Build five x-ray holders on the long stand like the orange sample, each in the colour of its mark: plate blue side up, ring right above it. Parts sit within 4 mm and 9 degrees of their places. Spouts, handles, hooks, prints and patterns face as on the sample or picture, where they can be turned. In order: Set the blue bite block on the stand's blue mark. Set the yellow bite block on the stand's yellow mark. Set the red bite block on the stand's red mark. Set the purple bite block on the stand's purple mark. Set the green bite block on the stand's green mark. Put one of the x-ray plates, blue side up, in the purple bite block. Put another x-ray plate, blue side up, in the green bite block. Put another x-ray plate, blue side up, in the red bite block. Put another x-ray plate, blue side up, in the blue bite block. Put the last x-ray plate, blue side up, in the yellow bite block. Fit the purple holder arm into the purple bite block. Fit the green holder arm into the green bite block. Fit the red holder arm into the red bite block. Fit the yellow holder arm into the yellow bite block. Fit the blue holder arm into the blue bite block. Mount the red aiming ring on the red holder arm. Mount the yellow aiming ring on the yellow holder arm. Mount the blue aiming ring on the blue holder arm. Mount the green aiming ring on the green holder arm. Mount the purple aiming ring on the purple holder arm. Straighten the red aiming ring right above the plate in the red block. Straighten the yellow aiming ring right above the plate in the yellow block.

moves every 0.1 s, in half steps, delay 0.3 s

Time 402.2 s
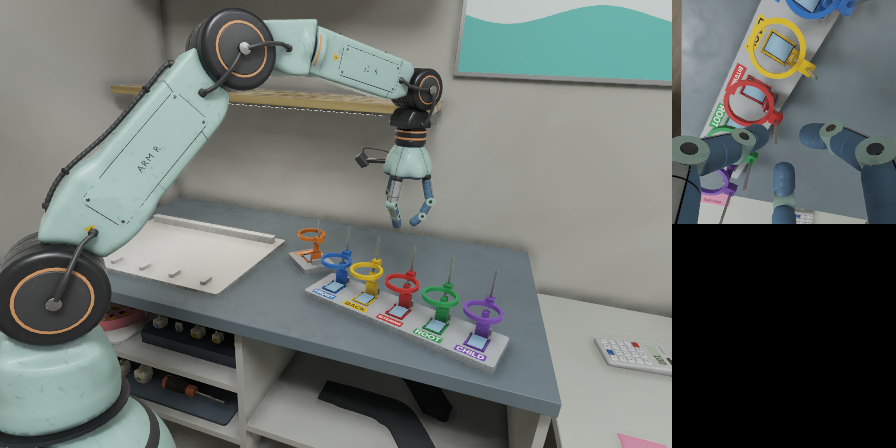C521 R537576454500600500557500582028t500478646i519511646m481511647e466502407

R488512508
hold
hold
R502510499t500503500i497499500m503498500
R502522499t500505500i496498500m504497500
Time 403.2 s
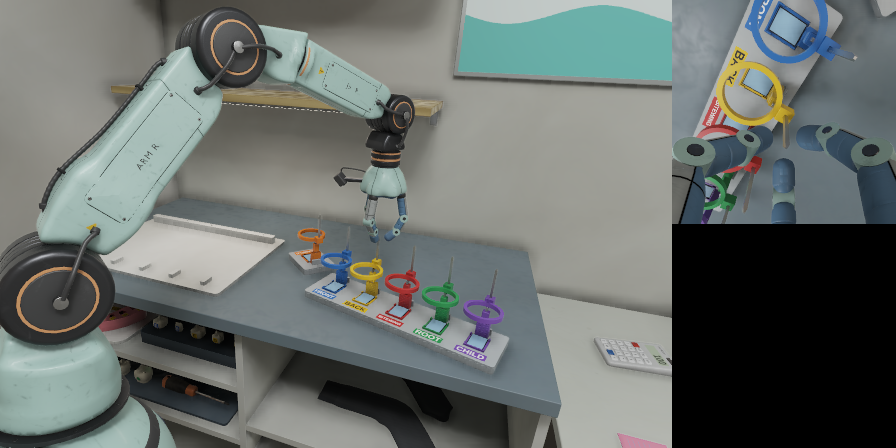C521 R529590461500600500557500582019t500483646i516509646m485508647e463503411

R497524495t500508496i489494494m512493493
R498516497t500500501i499499500m501500500
R499510498m497502502
R499510498t500496502i503502503
R499514498m496503502
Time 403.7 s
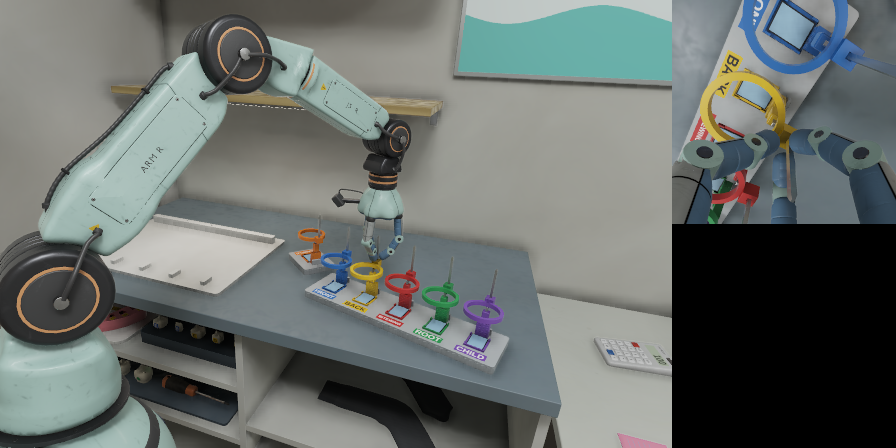C521 R528600460500600500557500582002t500491644i509505644m492504644e464504411

Rm496502503
Ri504502503m495502503
hold
Ri505502503
R499506498t500494500i511505503m489505503
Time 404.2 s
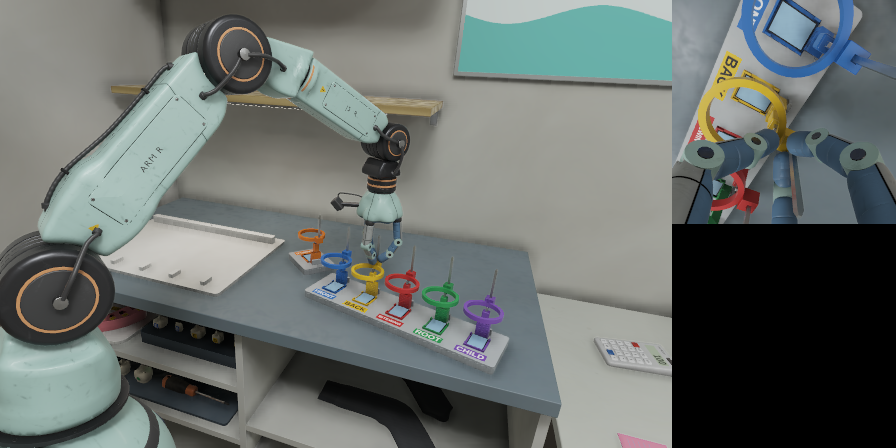C521 R528600460500600500557500582007t500487647i509506645m491506645e464504411

R500484500t500482500i524512502m476512502
R501454502t500479500i531516500m469516500
R501424502i517509499m482510499
R499408498500498500500i504503499m496503499
R489408490i497498500m504498500
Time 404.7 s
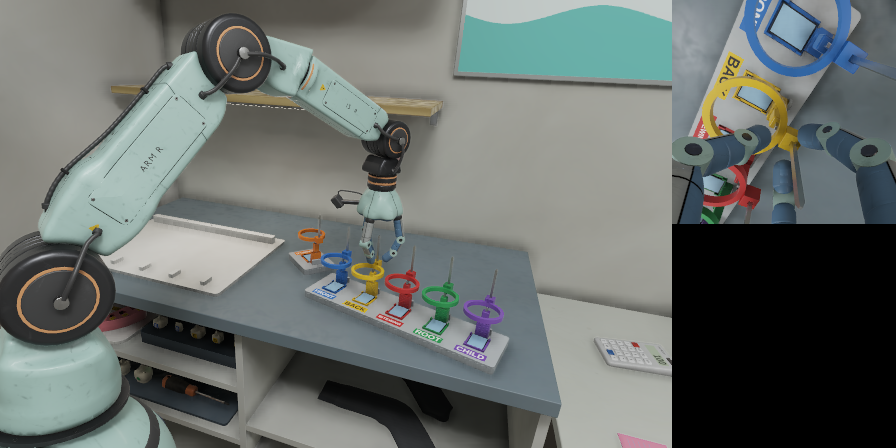C521 R528598460500600500557500582035t500476647i523513648m477513648e464504411

R472414480i496498500
R447434463500498500500
R428458449
R424470445498498501500
R426474448
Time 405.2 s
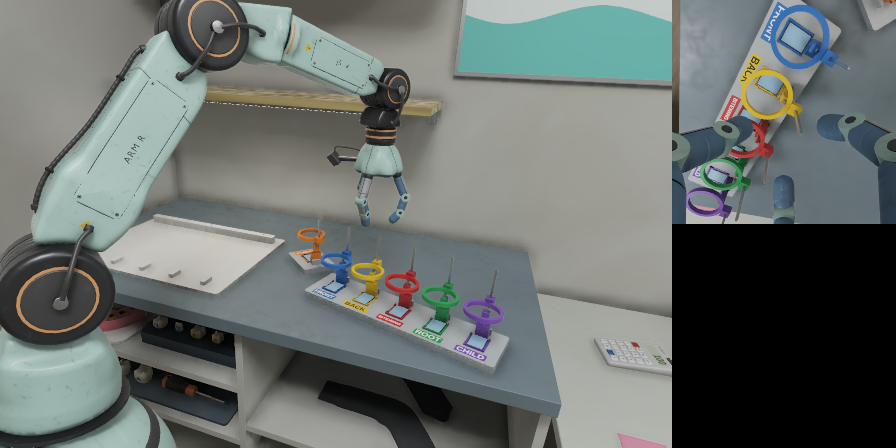C521 R522573455501600500556499583055t500465647i531518647m468518647e454494403

R438480457
R451484465
R472490480
R491498494
hold
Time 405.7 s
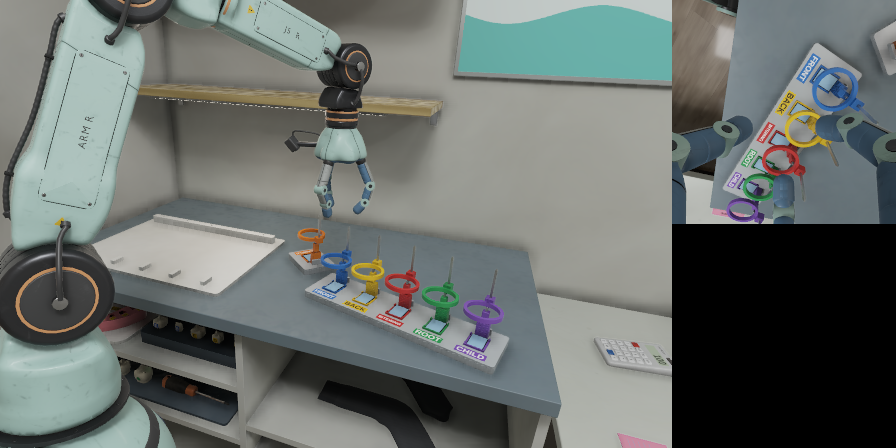C521 R504566442501600500555500584055t500465647i531518647m469518647e436484391

hold
hold
hold
hold
hold
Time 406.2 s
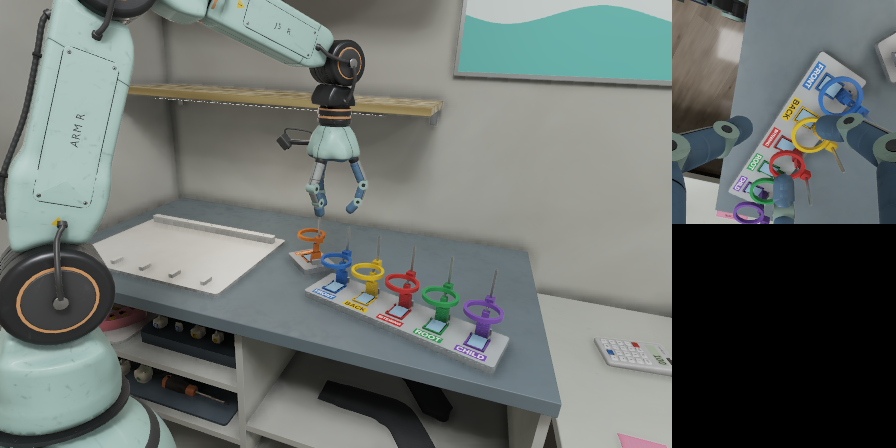C521 R503566441500600500555500584055t500465647i531518647m469518647e435483390

hold
hold
hold
hold
hold
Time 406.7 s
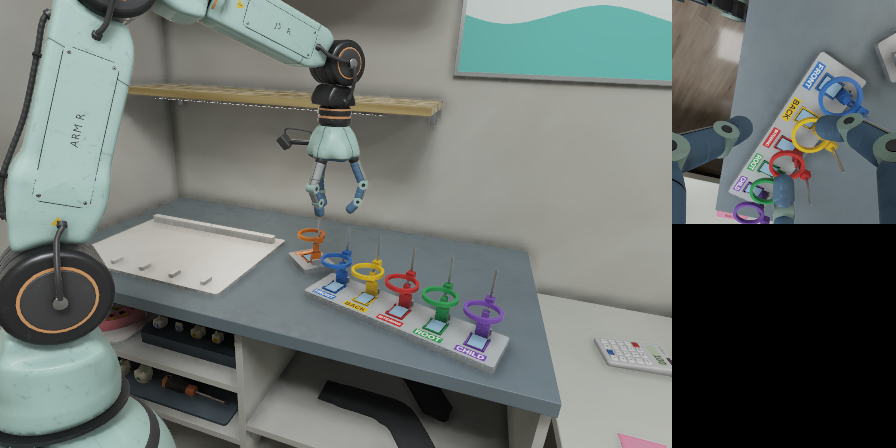C521 R503566441500600500555500584055t500465647i531518647m469518647e435484391

hold
hold
hold
hold
hold
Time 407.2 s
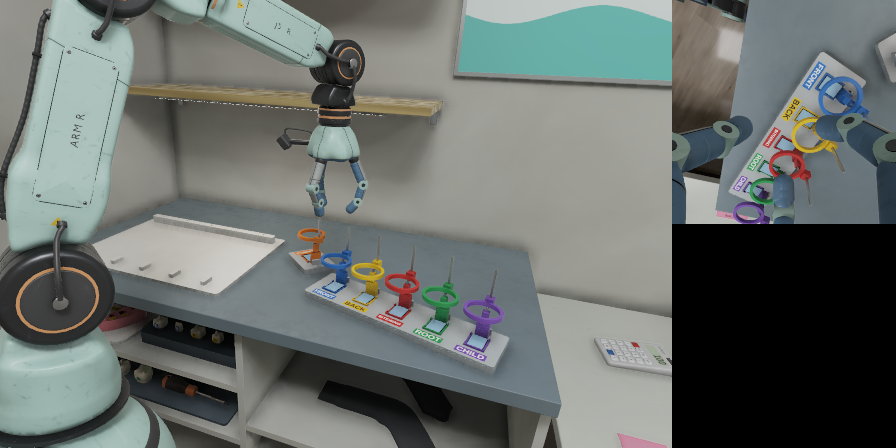C521 R503566441500600500555500584055t500465647i531518647m469518647e435484391

done
